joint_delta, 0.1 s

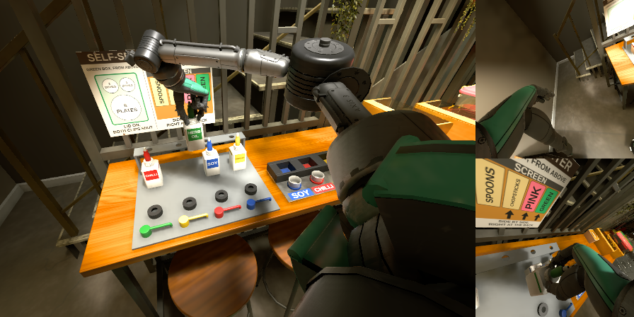R joints 108 46 -103 78 65 -102 103, 566 -367 255, 1 0 -100, 23 -97 1, 23, tips 15 26 124, 24 64 126, 5 64 125, -10 41 57, -22 42 51. L joints 22 117 25 99 117 -93 19, 326 376 536, 0 0 -100, -100 0 0, 96, tips 15 12 123, 21 -106 124, 4 -106 125, -13 -107 122, -28 -104 102. Torso joints 399. Base. Head -45 36. Camera 68 -61 524, 57 -57 -59, -71 -71 1

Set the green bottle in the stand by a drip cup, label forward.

R527603495617495478505485t503523493i498486496m500491496r499501500l500500500 L501499499502499500501500 T501 B500500500
